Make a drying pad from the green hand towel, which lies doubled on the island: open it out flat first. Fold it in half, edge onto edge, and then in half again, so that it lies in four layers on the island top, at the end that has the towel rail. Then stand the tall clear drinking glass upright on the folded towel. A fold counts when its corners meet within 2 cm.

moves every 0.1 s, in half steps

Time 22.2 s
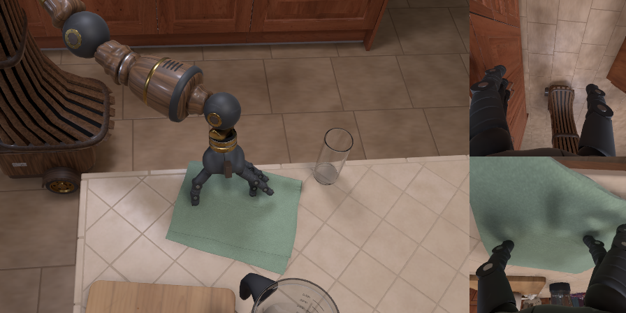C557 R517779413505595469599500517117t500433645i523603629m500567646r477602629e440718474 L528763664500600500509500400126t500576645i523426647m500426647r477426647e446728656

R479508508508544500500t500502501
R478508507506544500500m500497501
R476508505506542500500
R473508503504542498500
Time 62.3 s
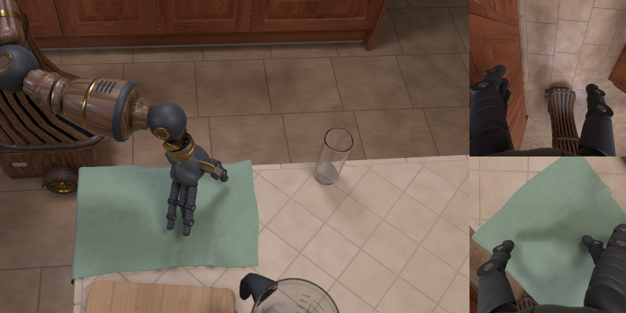C557 R507774408536591478446501416115t500432645i523602630m500565646r477602629e406721450 L529773664500600500509500400126t500576645i523426647m500426647r477426647e447738656

R501508499500498500500
R503520494500494500500
R508526494500494500500
R511524499 L500500503
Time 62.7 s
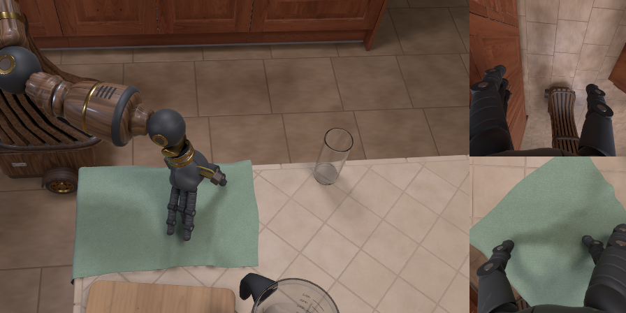C557 R507778407536591479448501414115t500432645i523601630m500565646r477603629e407724452 L528773664500600500509500400126t500576645i523426647m500426647r477426647e446739656

R516518503499498499500
R527508503
R540508504500496497500t500501500 L500498500
R548508503498496496500m500497501 L501500499
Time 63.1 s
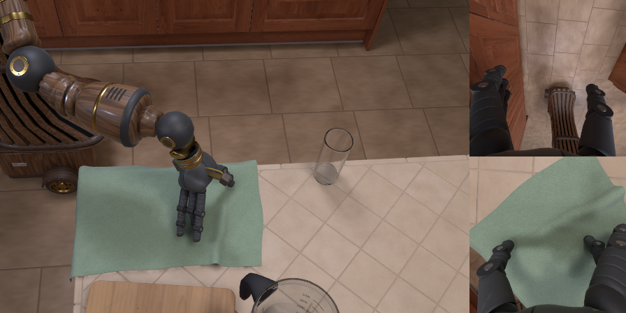C557 R513779407538590479450501413118t500432645i523601630m500568645r477603629e414728456 L529773664500600500509500400126t500576645i523426647m500426647r477426647e447739656

R551508503497496497500 L500500500
R550508505497496497500t500501500m500495502
R550508502498498496500m500495502 L501498496
R552508502498498496500m500494502
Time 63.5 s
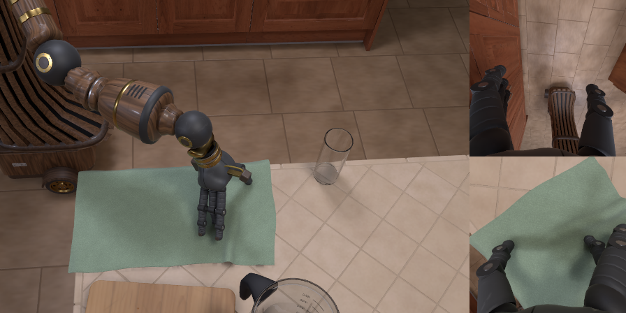C557 R524779409541589479453501412118t500433645i523601630m500569646r477603629e426729464 L528773665500600500510500400126t500576645i523426647m500426647r477426647e446739656

R548508500497498497500m500493502 L504502496
R540508501497498497500m500492502
R528508501 L501500499
R516508501m500493502
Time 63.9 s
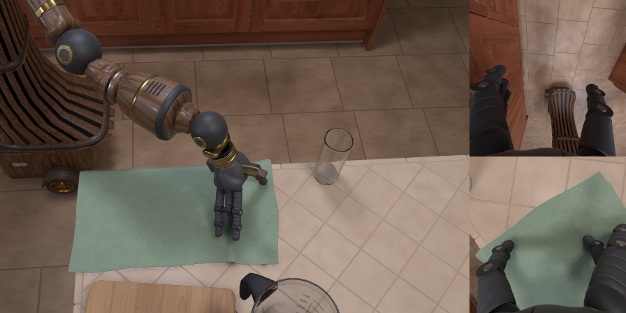C557 R532779409543588478454500411116t500433645i523601630m500567646r477603629e436726469 L528773664500600500509500400126t500576645i523426647m500426647r477426647e446738656

hold
R503508503 L499498501
hold
hold
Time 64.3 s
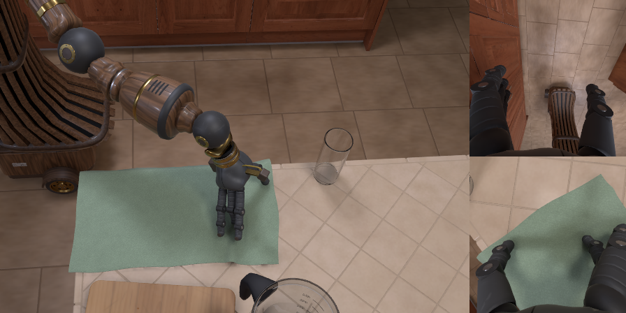C557 R533779409543588478454500411115t500433645i523601630m500566647r477603629e437726469 L528773664500600500509500400126t500576645i523426647m500426647r477426647e446739656

R490486502 L501502499
R475466501503500503500
R445466496506500511500m500500499
R412480493511500518500m500504499
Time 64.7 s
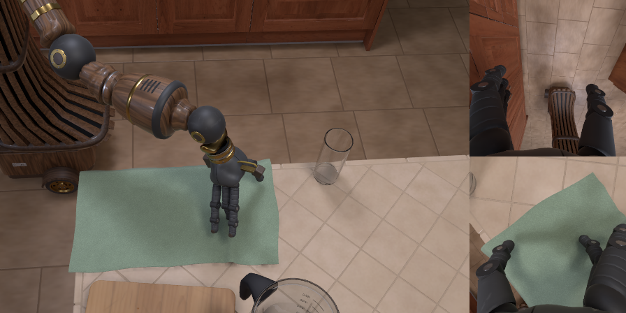C557 R527775409539590479454500411110t500433645i523601630m500561648r477603629e430727464 L529774664500600500509500400126t500576645i523426647m500426647r477426647e446739656

R402490495512500522500
R406496496514500523500
R409500496514500523500
R409502496514500523500
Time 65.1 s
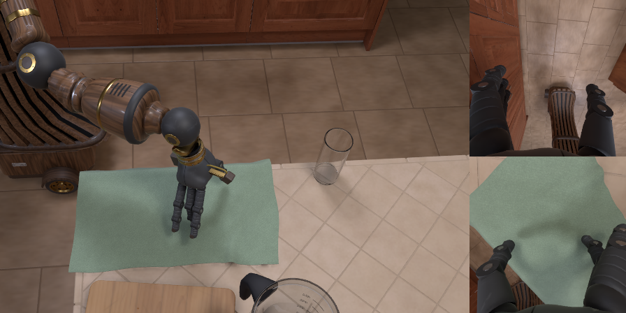C557 R506774408524596488453500411113t500433645i523601630m500565647r477603629e416724455 L529773664500600500510500400126t500576645i523426647m500426647r477426647e446739656

R415504496511500521500t500499500
R427510494508500515500
R453520495506500508500
R476526497 L501500499
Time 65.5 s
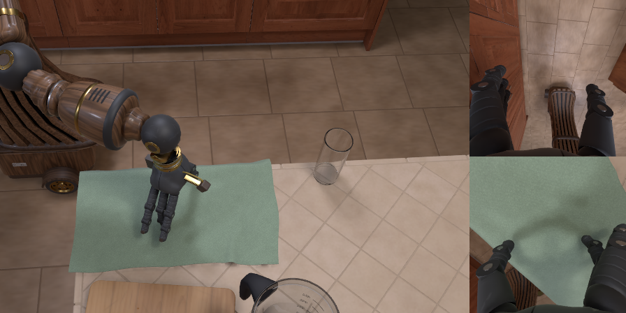C557 R491777407513599494454500411114t500433645i523601630m500565647r477603629e407719450 L528773664500600500510500400126t500576645i523426647m500426647r477426647e446739656

R493524499
R499518499
R505512491500498500500
R512512484
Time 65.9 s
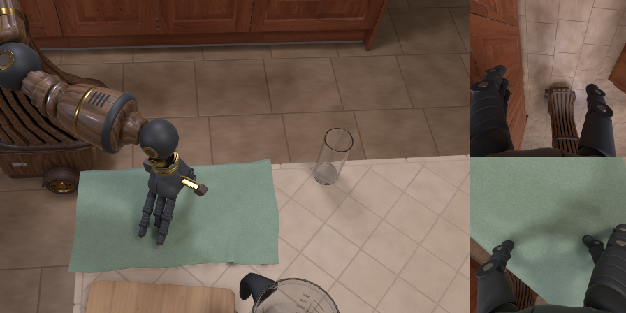C557 R490779406513599493454500411116t500432645i523601630m500566646r477603629e408720451 L528773664500600500509500400126t500576645i523426647m500426647r477426647e447738656

R522512485500496500500t500501500m500499500
R528510490
R532510497501498499500t500502500
R536510503m500497501
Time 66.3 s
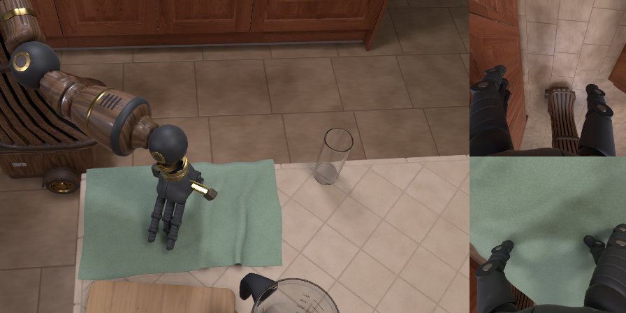C557 R496780404513599494456500410119t500432644i523601630m500569645r477603629e417723455 L528773664500600500510500400126t500576645i523426647m500426647r477426647e446739656

R536510505t500502501
R538510505500498500500m500495502 L501500499
R537510501499498499500m500494502 L503500497
R531510501m500493502
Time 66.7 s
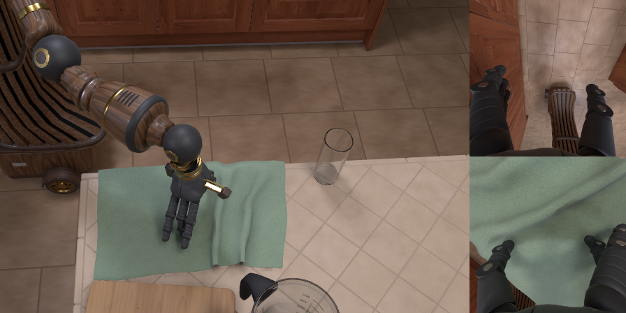C557 R503779405514599494457500410118t500433645i523601630m500568646r477603629e427722460 L528773664500600500509500400126t500576645i523426647m500426647r477426647e446738656

R520510502m500493502
hold
Rm500493502
R503510503
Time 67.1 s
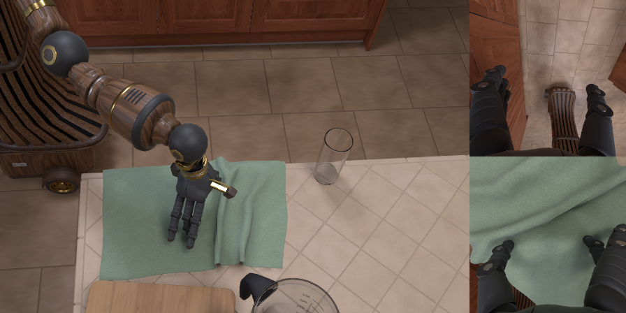C557 R505779405514599493456500410116t500433645i523601630m500567646r477603629e430722462 L528773664500600500509500400126t500576645i523426647m500426647r477426647e447738656

Rm500493502
hold
Rm500493502
hold
R503512506500502500500
R503512511501506501500m500493502
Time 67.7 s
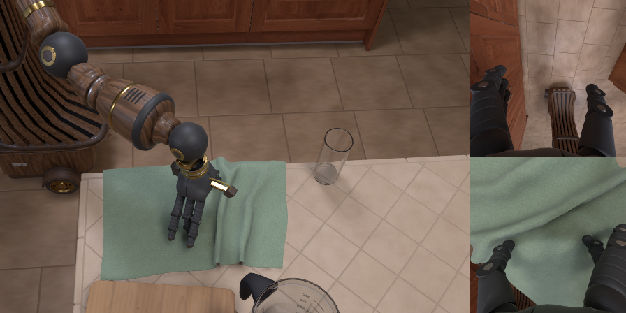C557 R505779405514599493456500410114t500434645i523601630m500565647r477603629e429722462 L528773664500600500509500400126t500576645i523426647m500426647r477426647e446739656

R502512513501506501500
R502512510
hold
Rt500499500
hold
R500498503
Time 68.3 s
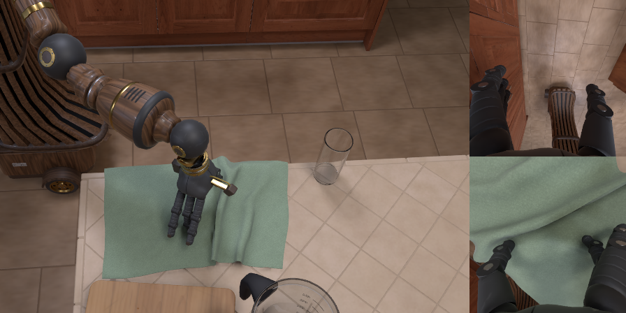C557 R506779407514599492454500411114t500434645i523601630m500565647r477603629e428723462 L528773664500600500509500400126t500576645i523426647m500426647r477426647e446739656

R500472503t500499500
R514446502500498492500 L501500499
R533434505498492482500m500503499
R553438510493484469500m500505499
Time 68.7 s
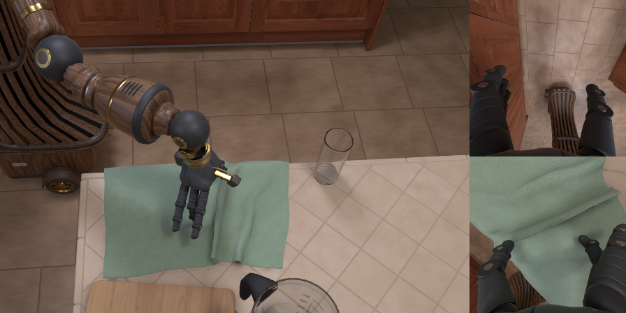C557 R509770407520598492456502410110t500432645i523601630m500560648r477603629e426721459 L529773664500600500509500400126t500576645i523426647m500426647r477426647e446738656

R577450513489478458500
R591460515485474451500m500503499
R596460514482474448500
R591460513481478450500
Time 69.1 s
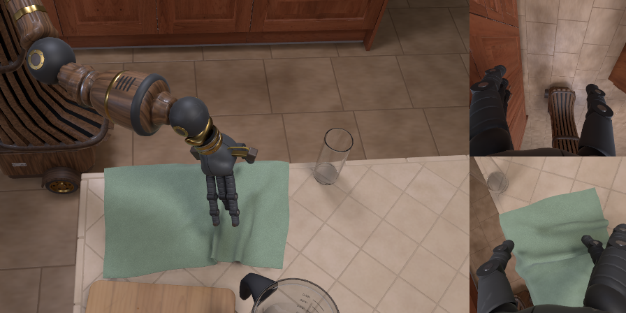C557 R528760410553584489474504403114t500433645i523601630m500565647r477603629e423723458 L528773664500600500509500400126t500576645i523426647m500426647r477426647e446739656

R591462515479480451500
R580470516480484460500
R556480510486490471500
R528488501494494483500
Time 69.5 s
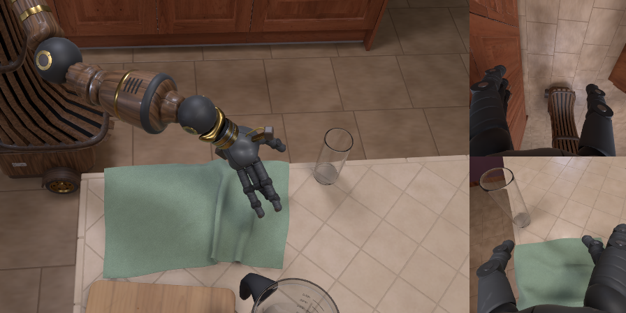C557 R545753413576564487486497401115t500433645i523601630m500565647r477603629e426726461 L529773664500600500510500400126t500576645i523426647m500426647r477426647e446738656

hold
R497498497499500499500 L497498497
hold
hold
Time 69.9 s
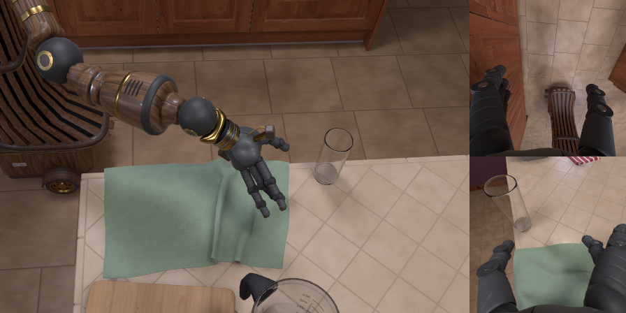C557 R546752413578562487487496401115t500433645i523601630m500565647r477603629e426726461 L528773664500600500510500400126t500576645i523426647m500426647r477426647e446739656

hold
R500498500 L500500500
R499498501
hold
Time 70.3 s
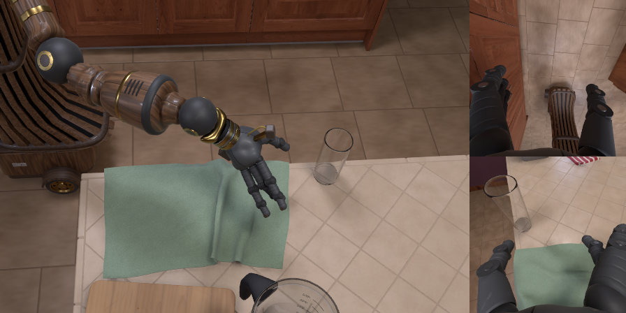C557 R546752413578562487487496401115t500433645i523601630m500565647r477603629e426726461 L529773664500600500509500400126t500576645i523426647m500426647r477426647e446739656

hold
hold
R499502501 L500504500
R499514501e499518499 L500516500e500518500
R499532499e499536499 L499532499e500536500
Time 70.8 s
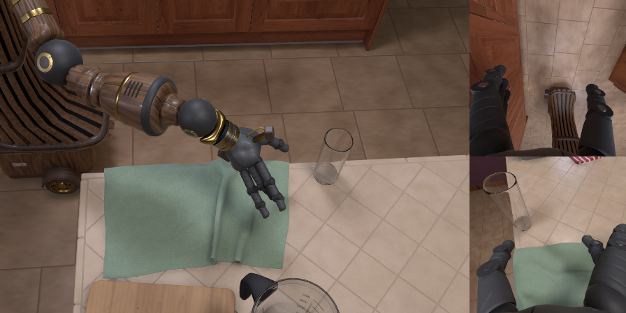C557 R546755414578561487487496401115t500433645i523601630m500565647r477603629e426727461 L528776664500600500509500400126t500576645i523426647m500426647r477426647e446740656

R500546500e500546500 L500544500e500546500
R501552499e499546501 L500552500e497546500
R500552500e499544501 L499550501e497544500
R499542501e499542501 L499542501e500540500
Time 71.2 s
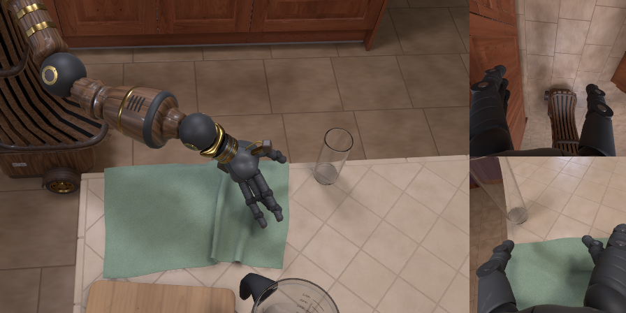C557 R546766413578561487487496401115t500433645i523601630m500565647r477603629e426737462 L529787664500600500509500400126t500576645i523426647m500426647r477426647e446750656

R499536501e499540499 L500538500e500540500
R500534500e499540499 L500534500e500540500
R500524500e500534497 L500524500e503536500
hold
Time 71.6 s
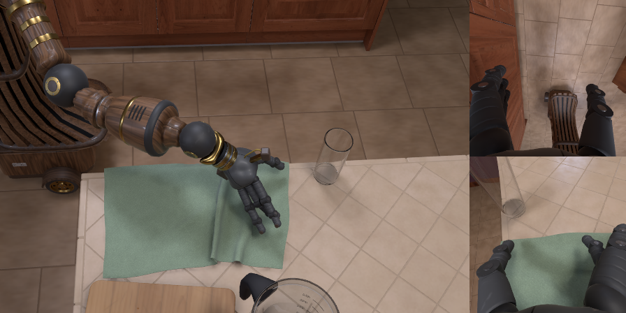C557 R546773414578562487487496401115t500433645i523601630m500565647r477603629e426746461 L529794664500600500509500400126t500576645i523426647m500426647r477426647e446758656

R499498499
hold
hold
hold
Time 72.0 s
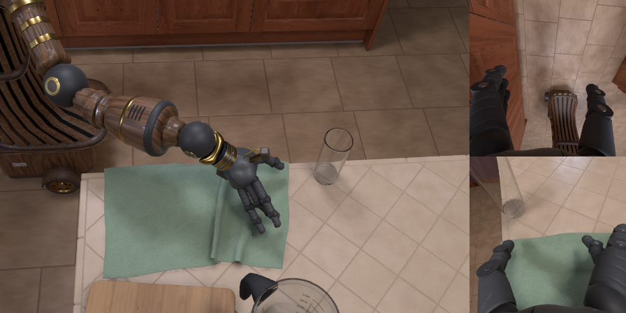C557 R546772413578561487487496401115t500433645i523601630m500565647r477603629e426746461 L529793664500600500509500400126t500576645i523426647m500426647r477426647e447759656

R504520504
R507538507499502499500
R506536505
R503524503
